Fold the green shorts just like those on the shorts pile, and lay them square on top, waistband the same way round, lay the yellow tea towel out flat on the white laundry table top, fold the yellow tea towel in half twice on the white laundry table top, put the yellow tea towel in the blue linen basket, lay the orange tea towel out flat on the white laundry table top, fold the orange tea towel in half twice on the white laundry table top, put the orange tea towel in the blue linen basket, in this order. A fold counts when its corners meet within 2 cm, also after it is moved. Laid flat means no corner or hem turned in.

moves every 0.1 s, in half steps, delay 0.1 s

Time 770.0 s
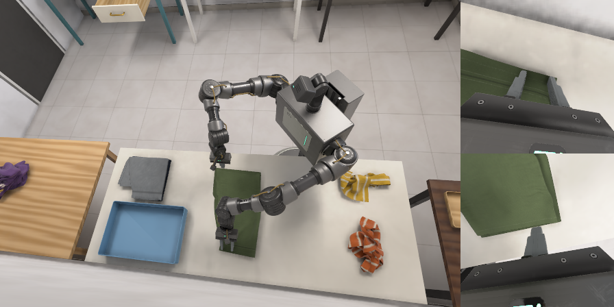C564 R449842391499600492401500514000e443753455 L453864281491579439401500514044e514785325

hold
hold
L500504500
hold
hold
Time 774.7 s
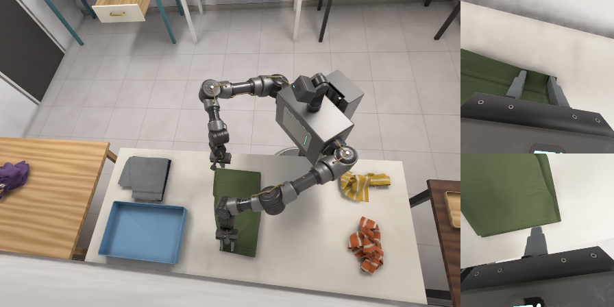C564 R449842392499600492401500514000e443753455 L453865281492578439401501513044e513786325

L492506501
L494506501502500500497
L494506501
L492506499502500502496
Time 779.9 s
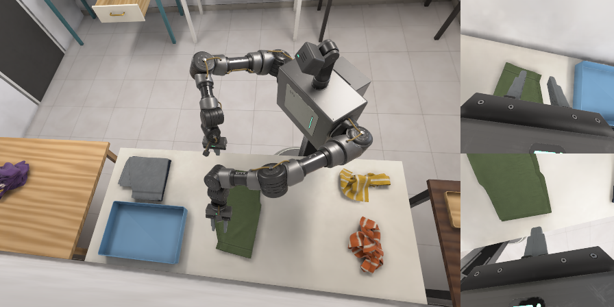C564 R449797391499600492401500514000e444708455 L452801296491579439401499514044e513725328

R500488500 L500486500
R500496500
hold
L500498500
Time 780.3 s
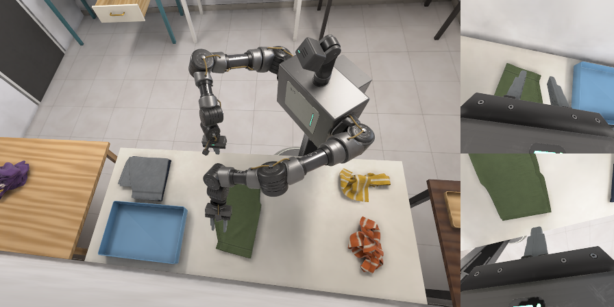C564 R449795391499600492401500514000e444706455 L452799296491579439401499514044e513723329

hold
R500498500500500500510
R498502500500504500506 L508502503504500500500
R494510503500512502509 L519506510510500499504e514482481
R490520503498522502500 L536512517516500500500e525470465
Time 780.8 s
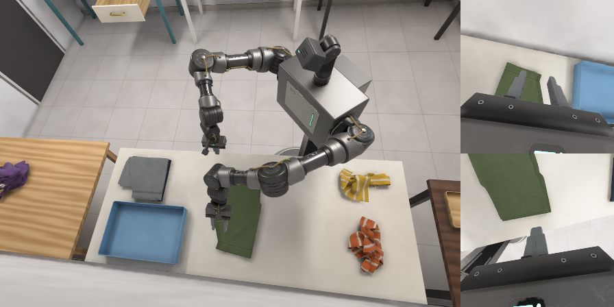C564 R448796392498600492402500518007e443707455 L454800297491581442401499514044e514721327

R488526503498532502506 L551516523522500500507e539464450
R486530505498536504500 L561520528528500499500e543470444
R484530504498536504506 L561520528530498499500
R482532504498538504500 L563522528530498501500
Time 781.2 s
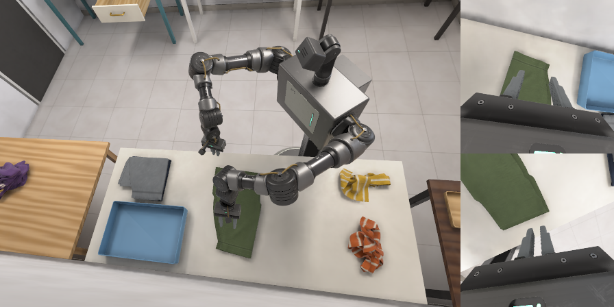C564 R445802393494599491409498541020e442711455 L466804302491590457401497514051e523715315

R482532504498538504505 L561520528528500501505
R482532506498538504500 L561520530528500499500
R484532506498538504506 L559522530528500499500
R482532506498538504500 L559522530530498499500
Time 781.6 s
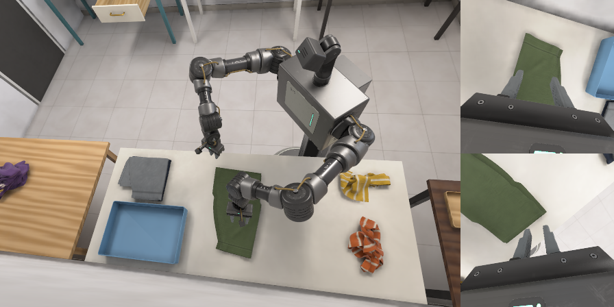C564 R441809393489599493424496565031e441717454 L478809308491596475401494512056e534717302

R484532506498536504505 L561522530530498499505e559516448
R482530504496536504500 L561522528528500499500e563514449
R484532504498538504506 L561520528528500499503e560518456
R484532506498538504500 L561520528528500499500
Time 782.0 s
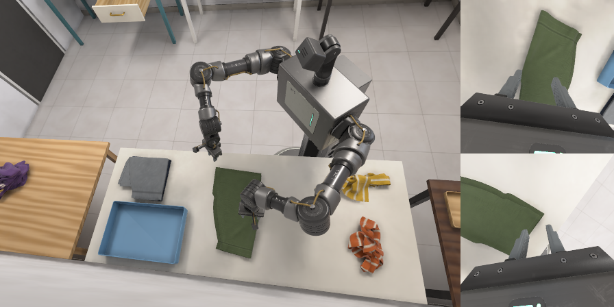C564 R438816394485599495445496583042e440723453 L491813315491600495401492510064e547720292

R482532506498536504500 L561520528528498499500
R484528506498532504500 L553518525526498499500
R488522503498526504500 L540514520520500500500
R494512501498516502500 L525510512512500501500
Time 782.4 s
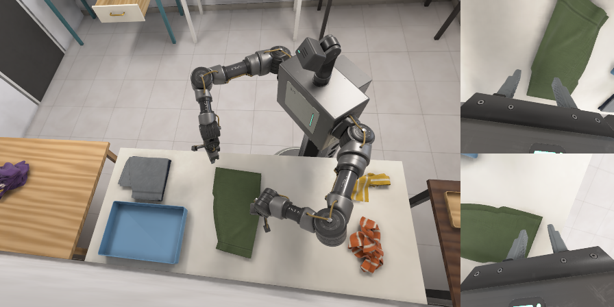C564 R435822395481598498466495594042e440728451 L502817320491599513401490508064e559726285

R496504500500506500503
hold
R500500502
L500500502
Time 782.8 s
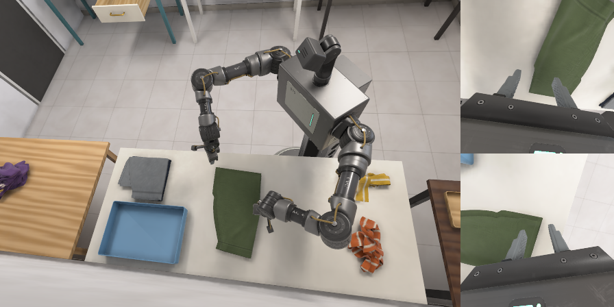C564 R434823395481598498468495595045e440728450 L503817320491598515401490508064e560726284

hold
hold
hold
B495500500
B482500500
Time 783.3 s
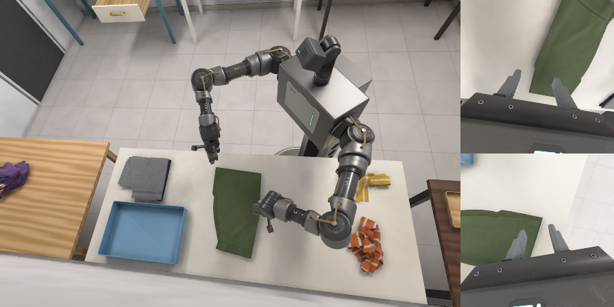C564 R434823395481598498468495595045e441728451 L504818320491598515401490508064e561726284

B467500500
B455500500
B449500500
B452500500
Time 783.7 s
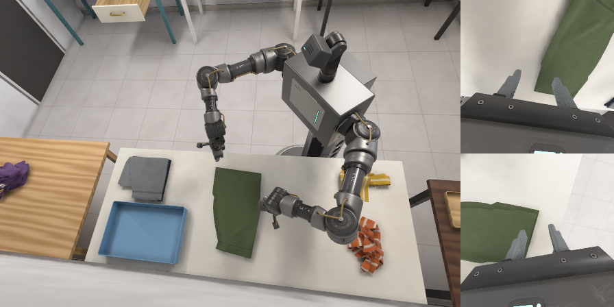C564 R446823403482598499468495595045e456728460 L516818328492598515401491508064e576726293

B461500500
R491508495500500500500 B475500500
B491500499
B500500491
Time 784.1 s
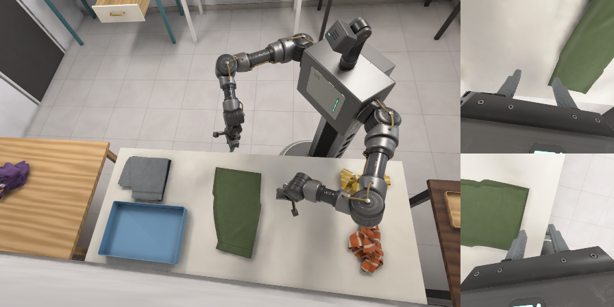C564 R462822412480598498468496595045e466729466 L531817337490598515401489508064e586726300

R494502497 B501500479
R501496506 L500496504 B500500465
B500500453
B500500442
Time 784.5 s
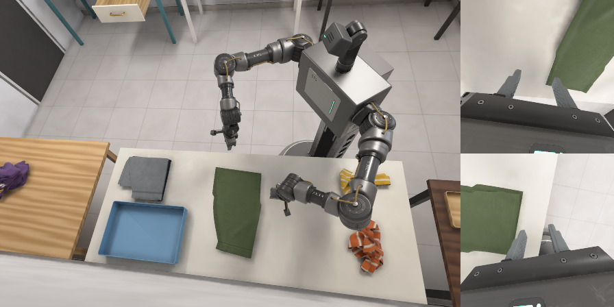C564 R457822422481598500475495597045e468728479 L521818341492598516402490515064e571726302

B500500434
R496504500 L494504501 B500500430
B500500426
L502498502500502500500 B500500425
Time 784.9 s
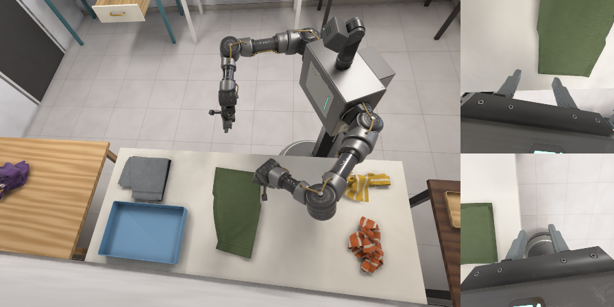C564 R454823452481598504495495600045e476728507 L500818361496598517407490534064e541727312

B500500426
B500500431
B500500438
B500500446
